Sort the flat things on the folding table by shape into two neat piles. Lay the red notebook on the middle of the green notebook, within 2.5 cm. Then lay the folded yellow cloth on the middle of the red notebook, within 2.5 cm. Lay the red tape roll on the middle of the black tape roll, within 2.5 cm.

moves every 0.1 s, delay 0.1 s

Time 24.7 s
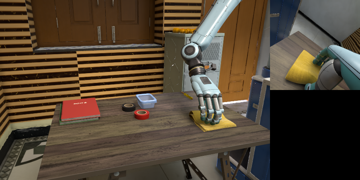C518 R573588435501600495526495404066t518513648i525594650m505599649r485591645l467593630e629453494

R499506510500500499500t500511500r500489500l500490500
R499506510t500511500r500489500l500490500
R499505510t500511500r500490500l501490500
R500505510500500499500t500511500i500500499r500494500l501494500
R500504508t500511500i500500499r500494499l500496500
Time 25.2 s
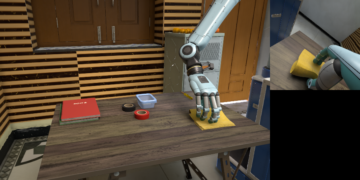C518 R572588439501600495526494404057t518526648i525600649m505602649r485577645l467576630e629453496

R501504506t500512499r500498499
Rt500505498i500496500m500498500r500517499l500522500
Rt501516495i500488500m500493500l500521500
R501504501500500500500t502525491i500482499m500489499r500513500
Rt503526490i500482498m500489499r500503500
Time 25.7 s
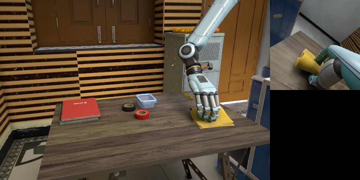C518 R572588440502600494526493404040t518540646i525595649m505600649r485592645l467594630e628453497

Rt503520492i499485498m500490499r500496499l500499500
Rt502515494i499487498m500491499l500498500
Rt501511496i500489498m500494499r500496500l500497500
Rt501511496i500489498m500495500r500497500l500497500
Rt501512496i500489498m500495500r500497500l500497500
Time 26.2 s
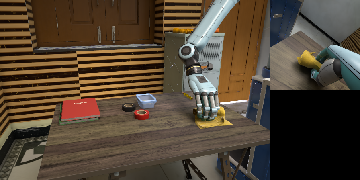C518 R572588440501600493526493404015t520555642i525585648m505590647r485589644l467592630e628454497

Rt501512495i500489498r500497500l500497500
Rt501513494i500489498m500495499r500497500
Rt500511496l501498500
Rt500508497i500492499m500497500r500498500
R501502501t500506498i500493499l500498500
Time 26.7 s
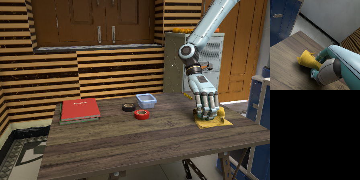C518 R572588441501600493526493404011t520556643i525583648m505585647r485585644l467588630e628453498

R501497500t500505498
R500490500t499504499i500494500
R500480500l500499500
R499471500
R498463500m500499500l500498500
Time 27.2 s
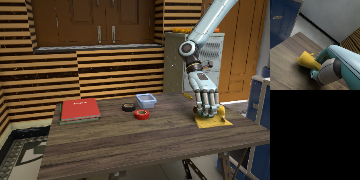C518 R572584441501600494526494404013t520554644i525583649m505585648r485584644l467587630e629452498

R495458500
R490458501
R484462502t500505499
R486475502
R491486501l500499500
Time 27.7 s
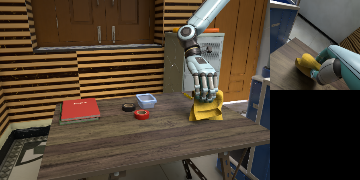C518 R568569441501600494526494404013t520553645i525582649m505584648r485584644l467585630e634444500

R497495501i500494499m500499501l500498500
Rt499506498
R500499500m500499500
Rt499507497i500494498m500499499l501499500
Rl501498500
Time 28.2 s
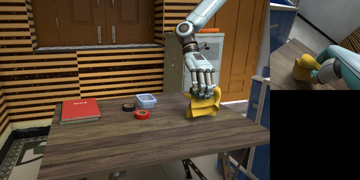C518 R567566441501600494526494404012t520553645i525582649m505583648r485584644l467584630e634443500

Rm500499500
hold
hold
hold
hold
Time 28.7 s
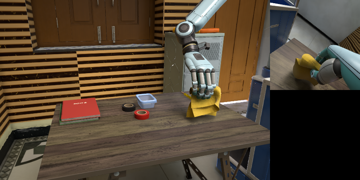C518 R567566441501600494526494404011t520554645i525581648m505583648r485584644l467583630e634443500

hold
hold
hold
hold
hold
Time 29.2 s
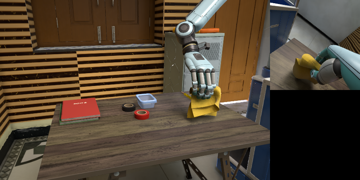C518 R567566441501600494526494404011t520554645i525581648m505583648r485584644l467583630e634443500

hold
hold
hold
hold
hold
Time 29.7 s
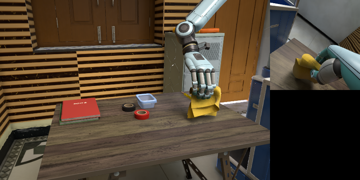C518 R567566441501600494526494404011t520554645i525581648m505583648r485584644l467583630e634443500

hold
hold
hold
hold
hold
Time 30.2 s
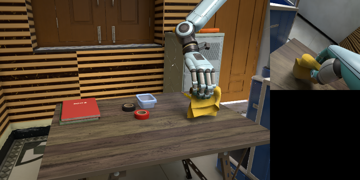C518 R567566441501600494526494404011t520554645i525581648m505583648r485584644l467583630e634443500

hold
R498499500500501500500
R489494501499504500500
R476488503498508501500
R462481504496513502500
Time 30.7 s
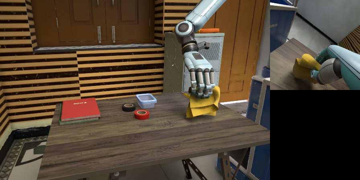C518 R565566441501600494524493403011t520554645i525581648m505583648r485584644l467583630e634443500

R452478505495517502500
R443479507495519503500
R438481507494521503500
R435487507494521504500
R433493507494522504500
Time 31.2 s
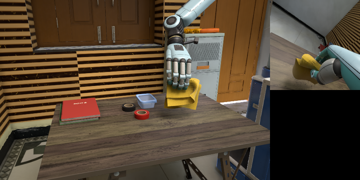C518 R544557443496599487500487401011t519554645i525581648m505583648r485584644l467583630e629444504

R432498507494522504500
R431500508494522504500
R431501508494522505500
R431501507494522505500
R431501507494522505500
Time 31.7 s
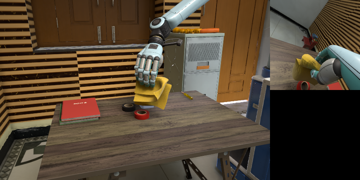C518 R515557445487597481471478407011t519554645i525581648m505583648r485584644l467583630e620451506

R432501507494522504500
R432502507494522504500
R432501506494522505500
R431501506495522505500
R431501506495522505500
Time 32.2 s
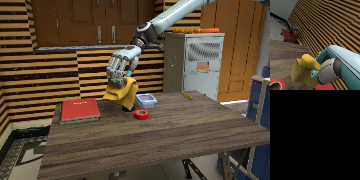C518 R486557448476595479445469422011t519554645i525581648m505583648r485584644l468583630e610462505

R432501506494522505500
R432502505494522505500
R432502505494522505500
R433501505494522504500
R440501504495520504500
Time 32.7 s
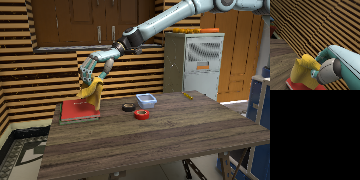C518 R458557450466592480426461445011t519554645i525581648m505583648r485584644l468583630e598476503

R448501503496517504500
R454501502497515504500e478534490
R460503502497513504500e481533491
R467505501497511503500e484533492
R472507501498509503500
